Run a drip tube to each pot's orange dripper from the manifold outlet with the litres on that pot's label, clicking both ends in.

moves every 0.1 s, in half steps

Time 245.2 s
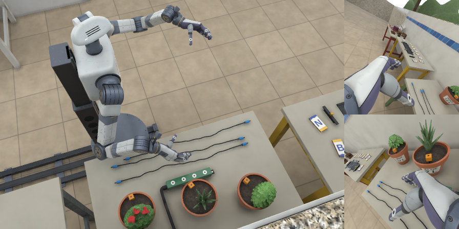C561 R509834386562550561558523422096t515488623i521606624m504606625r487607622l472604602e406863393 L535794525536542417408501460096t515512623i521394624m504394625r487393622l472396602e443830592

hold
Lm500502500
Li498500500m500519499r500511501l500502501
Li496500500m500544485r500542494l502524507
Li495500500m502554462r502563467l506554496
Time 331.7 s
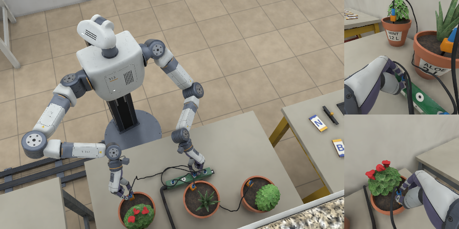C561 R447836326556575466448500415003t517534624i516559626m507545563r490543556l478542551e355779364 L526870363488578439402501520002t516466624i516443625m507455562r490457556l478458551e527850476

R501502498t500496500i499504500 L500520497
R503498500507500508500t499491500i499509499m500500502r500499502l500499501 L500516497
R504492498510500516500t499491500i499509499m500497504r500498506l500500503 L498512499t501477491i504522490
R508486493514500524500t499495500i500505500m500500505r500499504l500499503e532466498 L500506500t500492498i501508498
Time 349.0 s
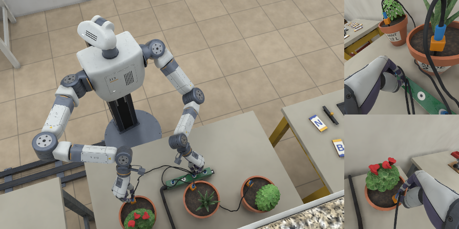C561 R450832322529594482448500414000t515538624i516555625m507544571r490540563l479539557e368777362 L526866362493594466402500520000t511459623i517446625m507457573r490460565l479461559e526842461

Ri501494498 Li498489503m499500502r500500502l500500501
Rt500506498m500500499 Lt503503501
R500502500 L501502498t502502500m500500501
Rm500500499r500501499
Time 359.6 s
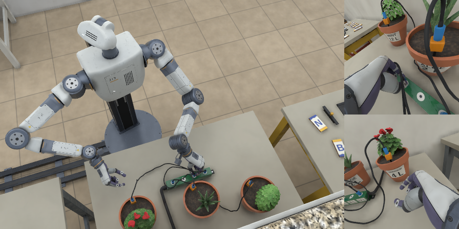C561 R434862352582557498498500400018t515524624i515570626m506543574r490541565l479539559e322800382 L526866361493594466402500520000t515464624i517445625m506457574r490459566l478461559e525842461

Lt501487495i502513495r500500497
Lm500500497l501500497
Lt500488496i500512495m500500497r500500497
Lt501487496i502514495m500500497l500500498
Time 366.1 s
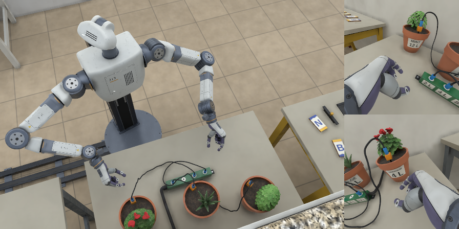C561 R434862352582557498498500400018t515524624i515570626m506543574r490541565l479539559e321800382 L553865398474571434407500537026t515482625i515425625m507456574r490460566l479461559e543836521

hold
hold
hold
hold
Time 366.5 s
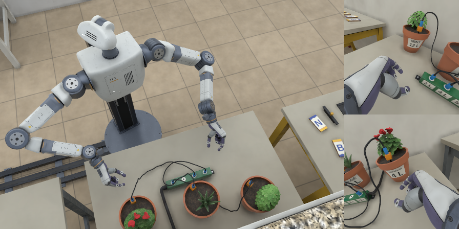C561 R434862352582557498498500400018t515524624i515570626m506543574r490541565l479539559e322800382 L553865398474571434407500537026t515482625i515425625m507456574r490460566l479461559e543836522

hold
hold
hold
hold
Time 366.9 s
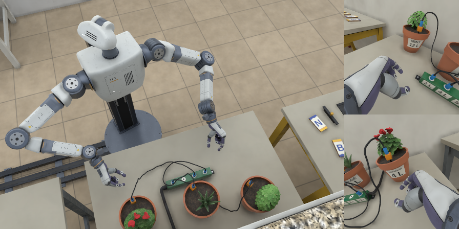C561 R434862352582557498498500400018t515524624i515570626m506543574r490541565l479539559e322800382 L553865398474571434407500537026t515482625i515425625m507456574r490460566l479461559e543836522

done
